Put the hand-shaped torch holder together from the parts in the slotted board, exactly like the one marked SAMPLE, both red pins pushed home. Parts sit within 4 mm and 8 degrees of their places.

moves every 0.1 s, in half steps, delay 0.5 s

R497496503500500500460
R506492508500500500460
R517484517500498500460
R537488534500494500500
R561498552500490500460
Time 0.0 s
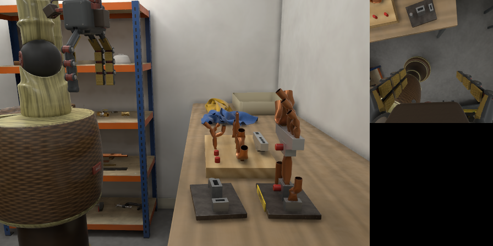C512 R453517414500600500481500402132e398396486

R581510569500486500460
R593518577500484500460
R597524581501482499460
R597524581500480497460
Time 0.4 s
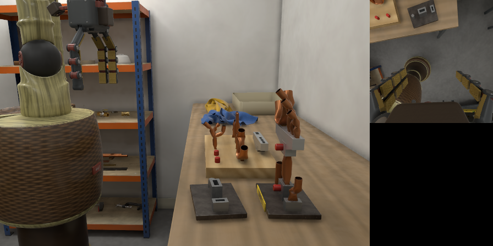C512 R456516416500600500482500402127e398396487

R596524583500478497460
R596524583503478497463
R598524583503478497500
R600524581503478497500
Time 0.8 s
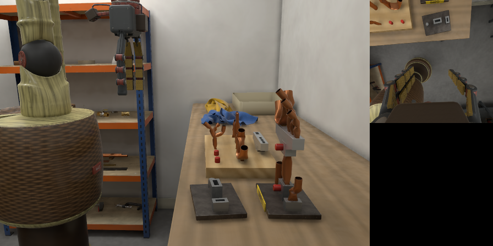C512 R474519430499600499492499400093e404397488

R597526581501476499500
R597526581501476499500
R597524581503478497500
R598524580503478497500
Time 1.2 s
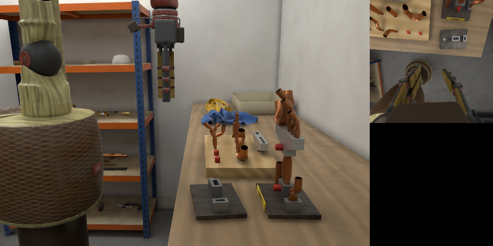C512 R495524447499600499508499400056e415399488

R598524580503480497500
R598524580500480497500
R590526574500482497500
R581526566503486497500
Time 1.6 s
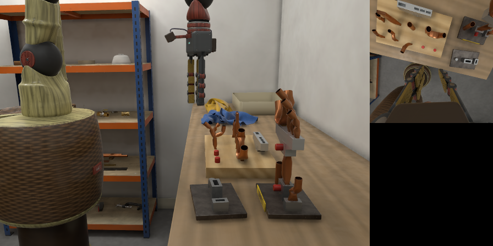C512 R517530465499600499525499403042e430405490

R563526550503490497500
R540524531
R517516514500496497500
R504506501
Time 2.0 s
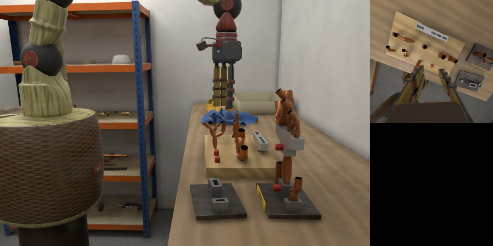C512 R538536482499600499539499408042e446413494

R499498499
R499496499501500499500
R499496499
hold
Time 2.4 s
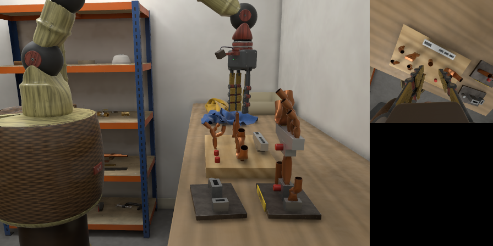C512 R550542492499600499544500410042e458421499

hold
hold
hold
hold
R497506500
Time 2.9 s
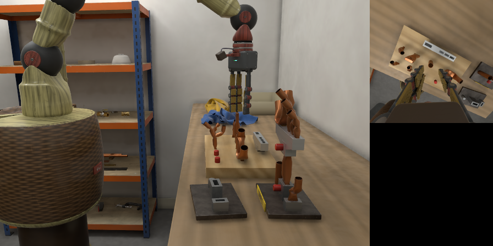C512 R551542492500600500545500411042e459422499

R497518500
R494532500
R494544500501500499500
R494558500
R494566500501502499500
R497562500
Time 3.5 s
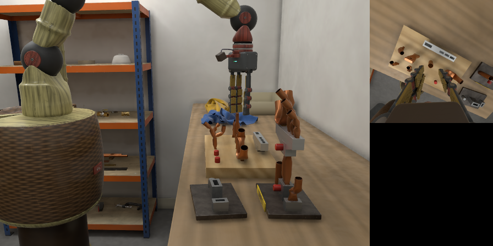C512 R551543493500600500545500411042e459422499

R497550500
R496536499
R496522499
R497508497
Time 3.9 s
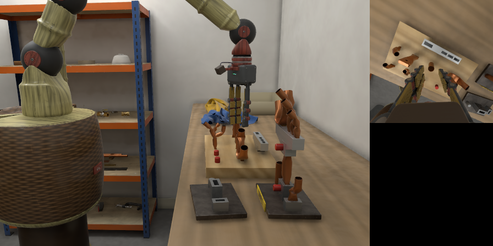C512 R550555493500600500545500411042e462426499

R499500499
R499496499
hold
hold
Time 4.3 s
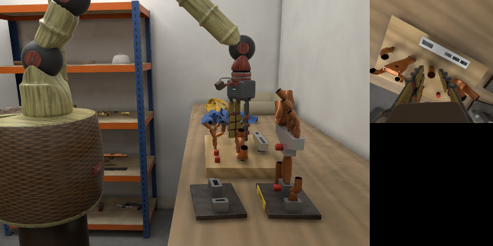C512 R550565493500600501544500410042e466431498

hold
R497494497
R494492497
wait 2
R499498499
hold
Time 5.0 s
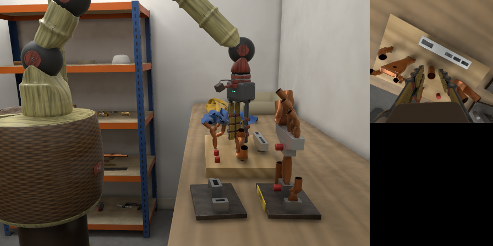C512 R550566493501600501544500410042e467432498

R499496499500500500460
R497496497500500500460
R496496499500500500460
hold
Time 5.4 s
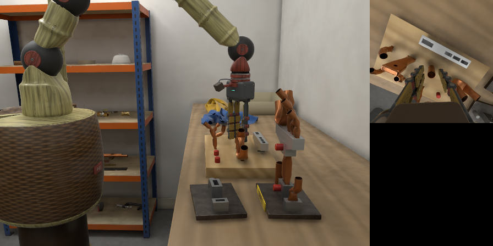C512 R550566493501600501544500410042e466432498

R497496500500500500461
hold
hold
hold
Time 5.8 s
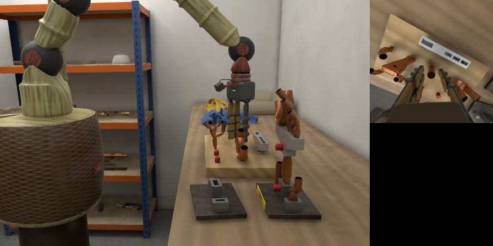C512 R550566493501600500544500410042e466432498

hold
hold
hold
hold
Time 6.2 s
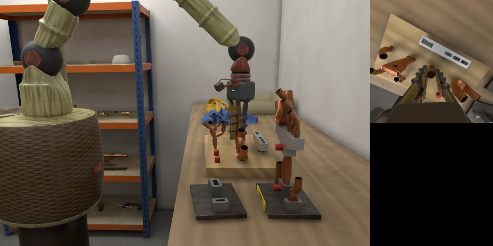C512 R550566493500600500544500410021e466432498

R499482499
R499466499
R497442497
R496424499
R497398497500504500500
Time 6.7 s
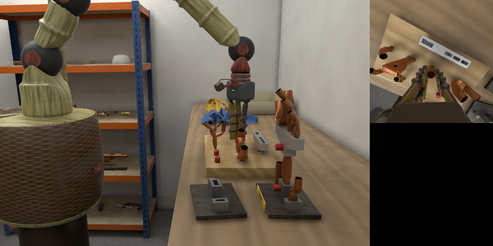C512 R550566493500600500544500410020e466432498

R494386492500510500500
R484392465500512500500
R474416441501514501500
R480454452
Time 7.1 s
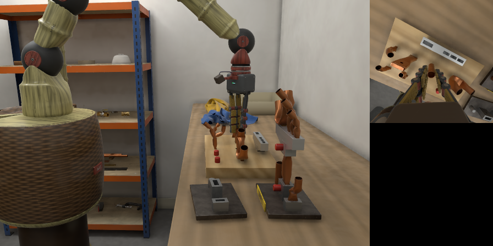C512 R550557493501600500544500410022e464429498

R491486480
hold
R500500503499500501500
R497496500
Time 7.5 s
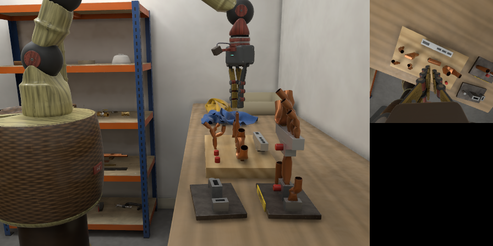C512 R548536488502600500538499408001e455419498

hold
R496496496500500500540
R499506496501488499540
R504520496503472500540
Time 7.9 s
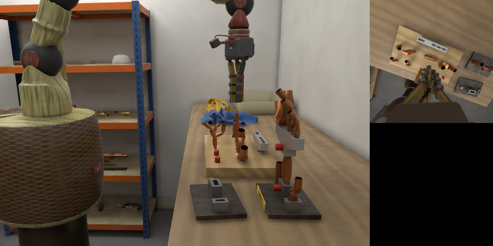C512 R546533484501600501536501407000e452417495

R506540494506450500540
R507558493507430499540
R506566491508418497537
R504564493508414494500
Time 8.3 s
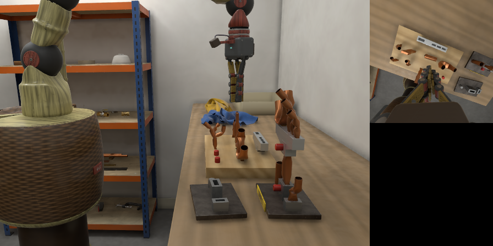C512 R546533484501600500537500407000e452416496

R504564493510414493500
R503566494508416491500
R503558497508432491500
R501544499506454494500
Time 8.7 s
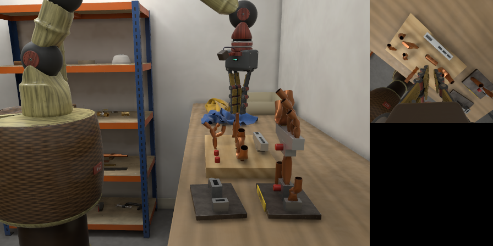C512 R548543483500600505571504430018e457421494

R500524497503474494500
hold
hold
hold
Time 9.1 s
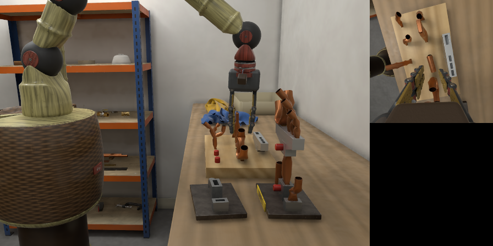C512 R550558482499599511599502484042e463429490

hold
hold
hold
hold
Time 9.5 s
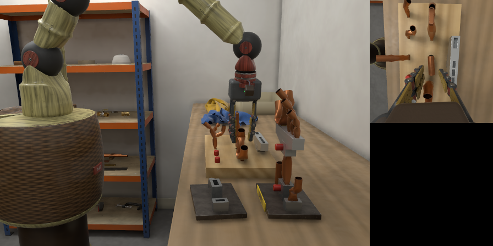C512 R550563482500599512600500501042e466432489

hold
hold
R497500500
R497504500
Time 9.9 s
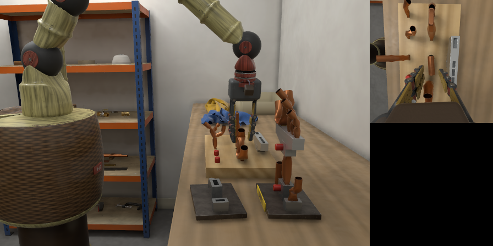C512 R550563482500599512600500501042e466432489

R497506500
R499506501
R499506501500500500500
R497508500
R497508500
R497508500
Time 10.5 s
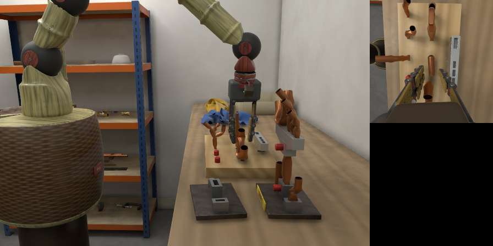C512 R550564482500599512600500501042e466433489

R497506500
R497506500
R497506500
R497508500
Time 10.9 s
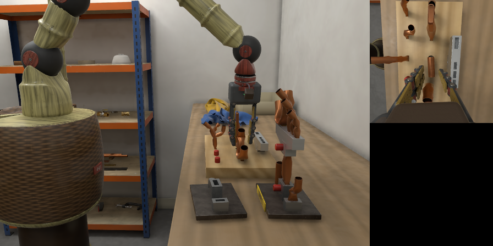C512 R550566483500599512600500501042e467434489

R497508500
R497508500
R497506500
R497506500
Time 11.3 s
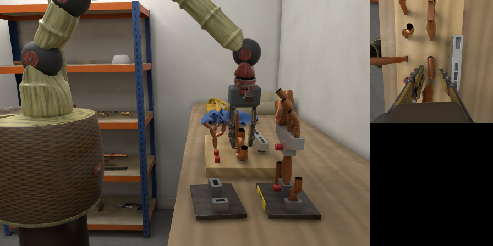C512 R550568483500599512600500501042e468435489

R497506500
R497506500
R496504499
hold
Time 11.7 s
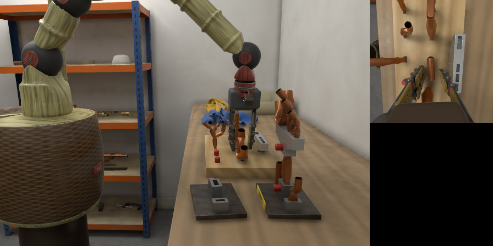C512 R550571483500599512600500501042e469436489

hold
hold
R499498499500500500460
R499498499500500500460
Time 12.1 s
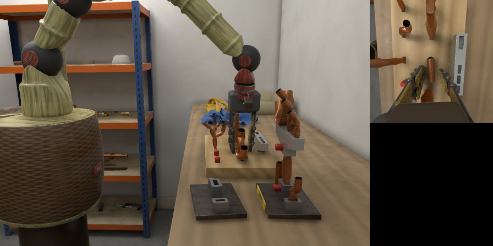C512 R550572484500599512600500501042e469437489

R499498499500500500460
hold
hold
R497498500501500499463
